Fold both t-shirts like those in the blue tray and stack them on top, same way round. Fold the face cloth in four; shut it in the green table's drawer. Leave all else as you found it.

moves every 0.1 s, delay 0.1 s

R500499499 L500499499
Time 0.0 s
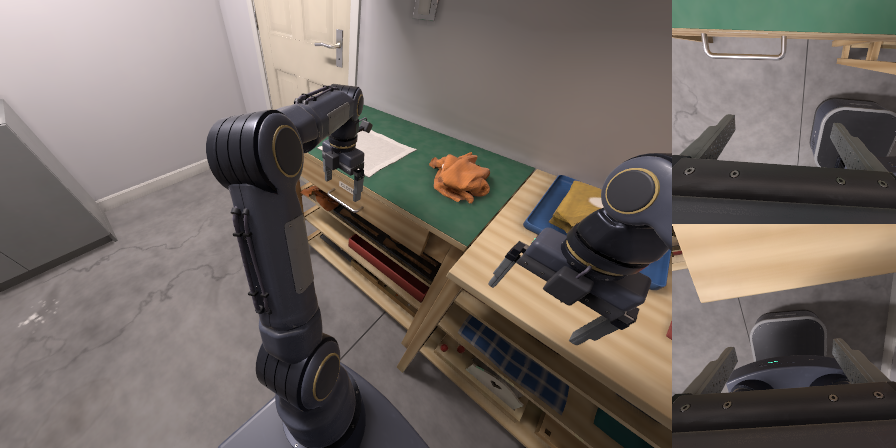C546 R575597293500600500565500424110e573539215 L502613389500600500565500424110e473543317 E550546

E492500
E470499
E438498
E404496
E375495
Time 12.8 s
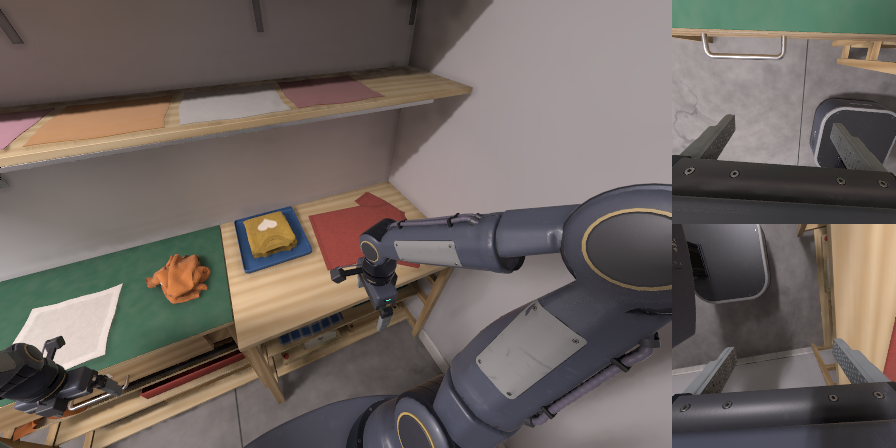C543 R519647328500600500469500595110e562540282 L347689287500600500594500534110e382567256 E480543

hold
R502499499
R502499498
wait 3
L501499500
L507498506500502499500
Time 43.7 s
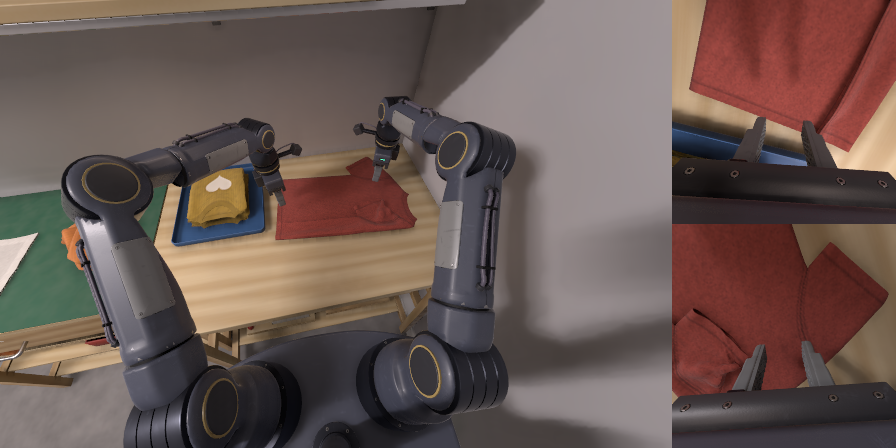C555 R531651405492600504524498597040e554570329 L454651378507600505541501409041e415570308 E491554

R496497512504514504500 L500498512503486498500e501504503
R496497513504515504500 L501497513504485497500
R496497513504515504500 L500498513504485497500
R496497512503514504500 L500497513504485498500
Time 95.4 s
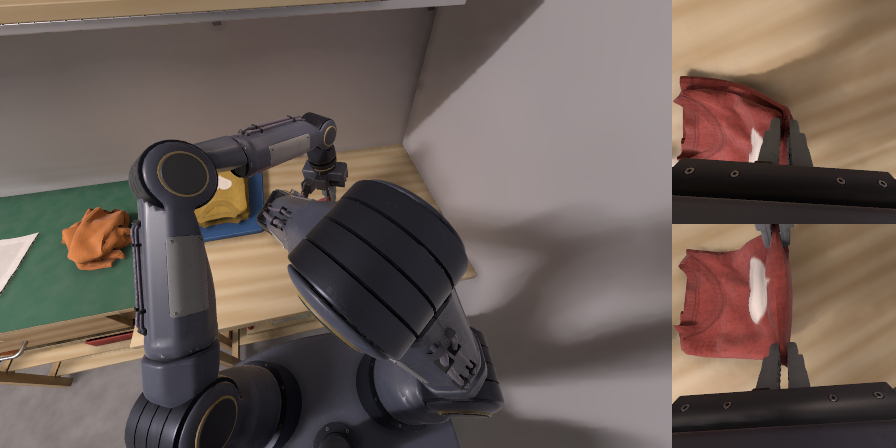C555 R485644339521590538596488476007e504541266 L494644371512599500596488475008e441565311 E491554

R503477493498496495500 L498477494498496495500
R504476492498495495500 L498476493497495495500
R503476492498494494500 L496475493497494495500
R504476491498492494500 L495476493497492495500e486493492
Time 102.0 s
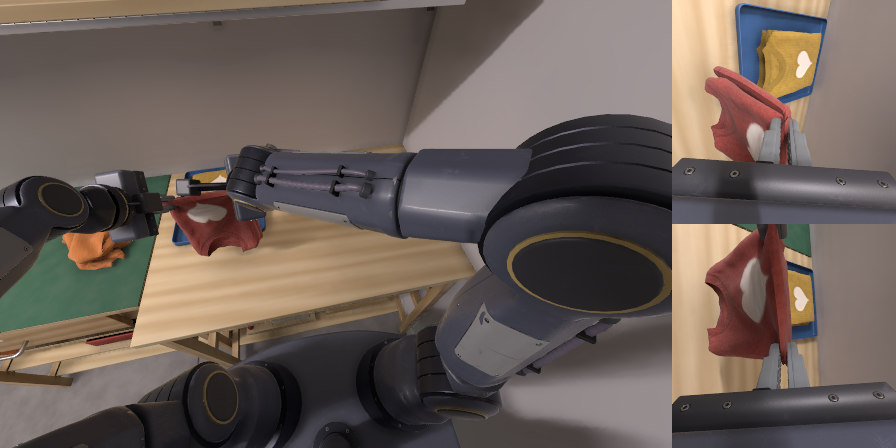C555 R445602339453570554484433573007e534532270 L412602332503573568484433573007e426536219 E491554

B500542500
R497500499501500499500 L496500499 B500541500
B500532500
hold
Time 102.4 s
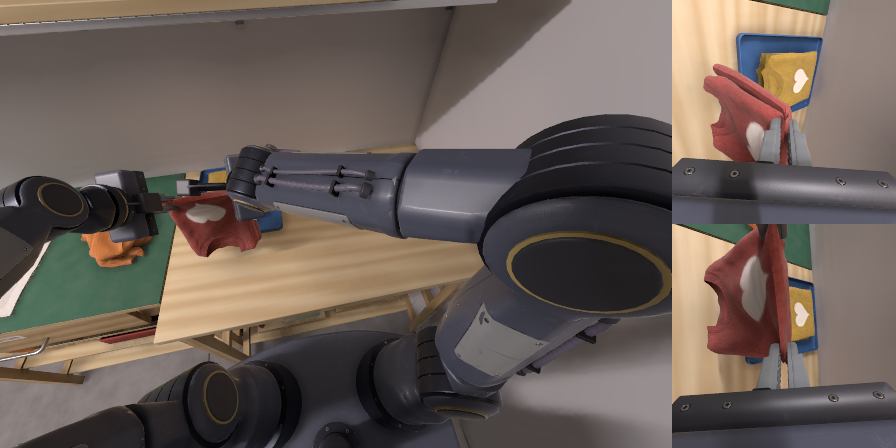C555 R445602340453570554484433573007e535532270 L413602332503573568484433573007e426536219 E491554

hold
hold
hold
R497500498
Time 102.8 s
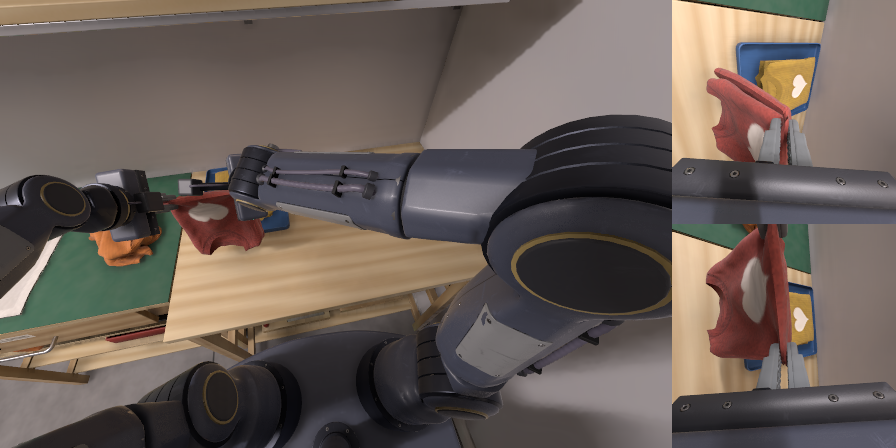C555 R445602340453570554484433572007e534532270 L413602332503573568484433573007e425536219 E491554

hold
hold
hold
hold
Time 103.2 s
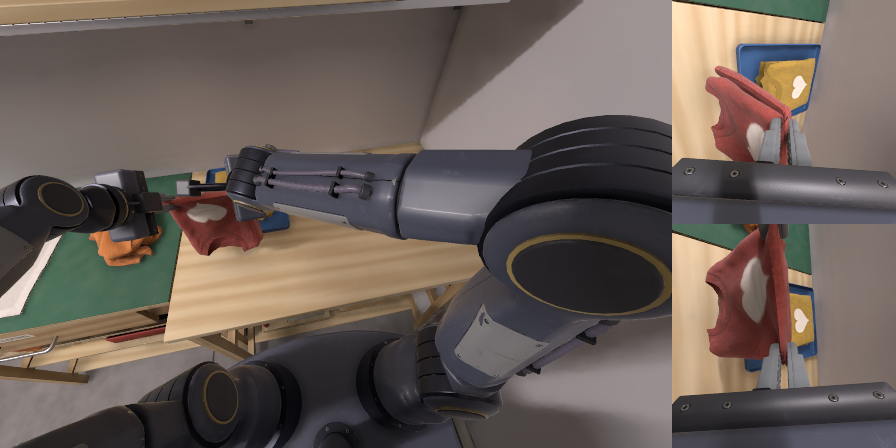C555 R445602339453570554484433572007e534532270 L412602332503573568484433573007e426536219 E491554

hold
hold
hold
hold
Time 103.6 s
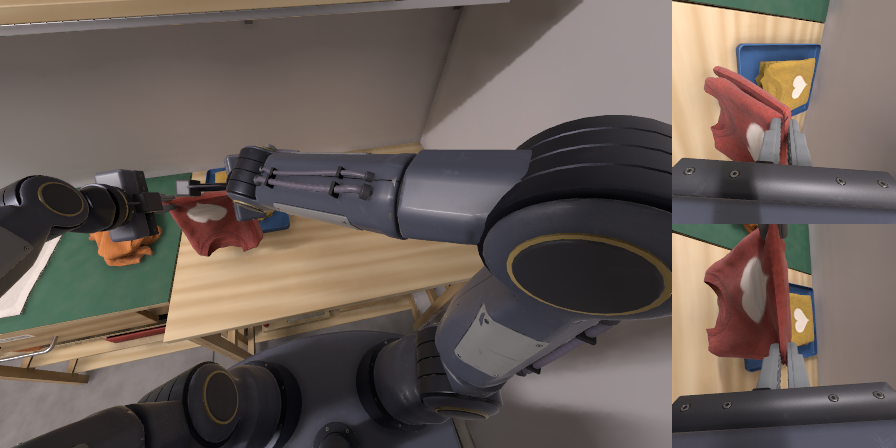C555 R445602339453570554484433572007e534532270 L412602332503573568484433573007e426536219 E491554

hold
hold
hold
hold
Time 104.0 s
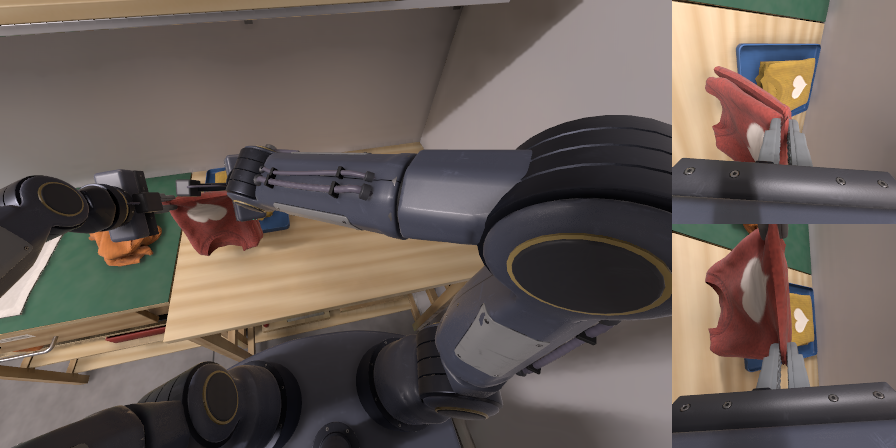C555 R445602339453570554484433572007e534532270 L412602332503573568484433573007e426536219 E491554

hold
hold
hold
hold
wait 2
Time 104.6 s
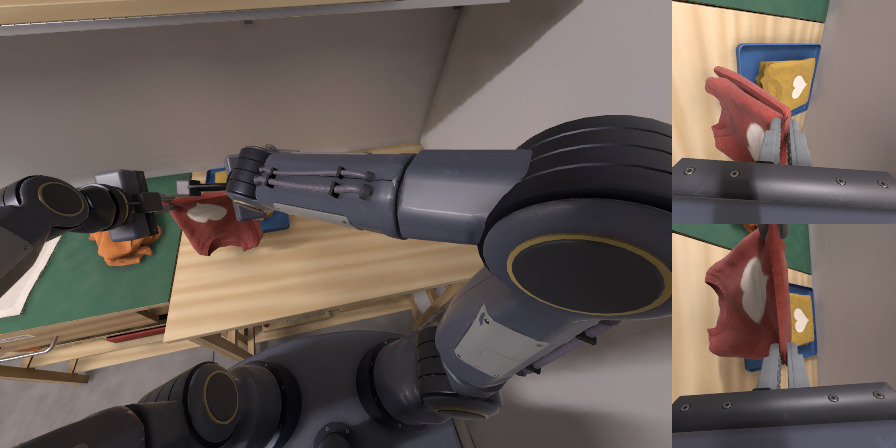C555 R445602339453570554484433572007e534532270 L412602332503573568484433573007e426536219 E491554

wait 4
R502498502 L502498502
R504496506 L504496506
R506494511501500500500 L506494511501499500500
R507493515 L507492514502499500500
R506493517502499501500 L507492517
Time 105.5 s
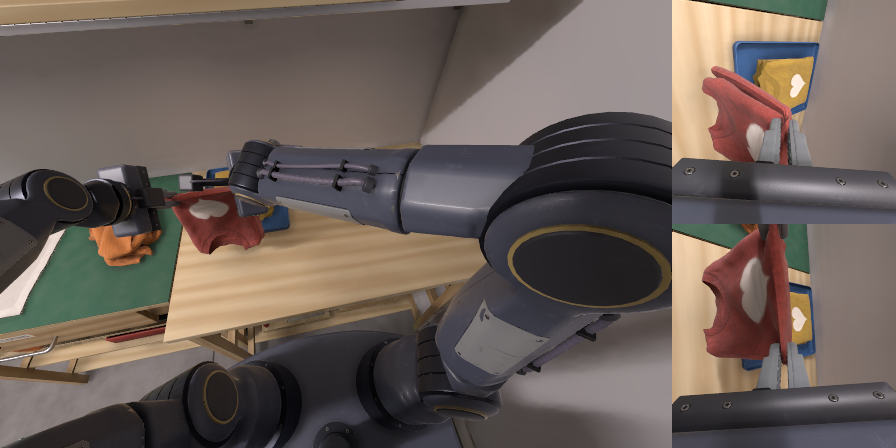C555 R446601342453570555484433572007e535532271 L414601335503573568484433572007e425536221 E491554

R506493518 L506493518502500501500
R504494518 L504494518502499501500
R502496519501499500500 L502495518
R500498519502499500500 L499497518502500500500
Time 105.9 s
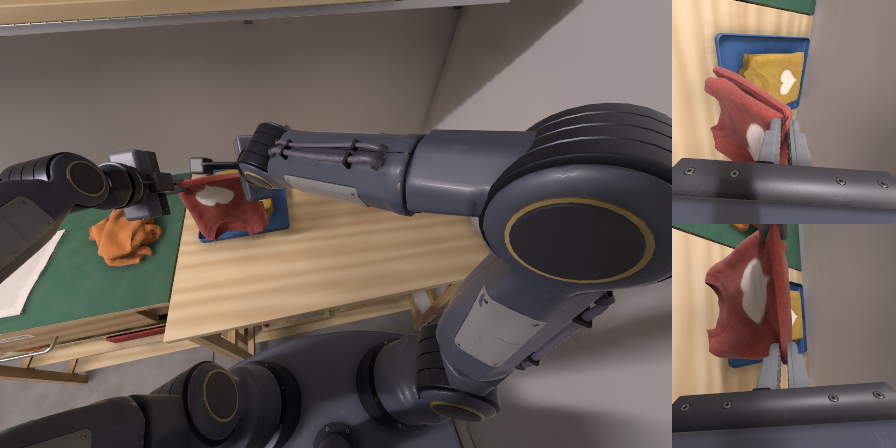C555 R448599349452568555484431571007e536532275 L416599341502572570484431571007e423535226 E491554

R498499519502500501500 L498498518502500500500
R497499518502500501500 L498499518502500500500
R497499518502500500500 L497499518502500501500
R497499519502500500500 L496500518
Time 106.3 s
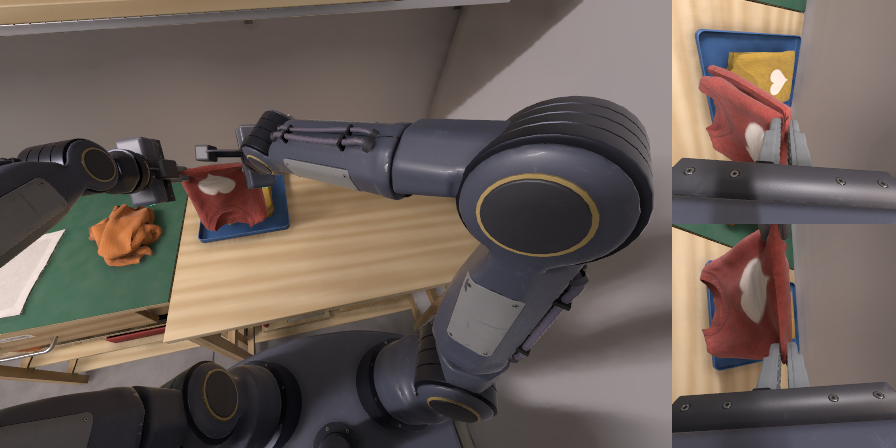C555 R447599357451567556484430569007e534534279 L415598350501570571484430569007e419535233 E491554

R497500517 L496500517502499500500
R497500513501500501500 L497500513
R498500509 L498499508501500500500
L499499504
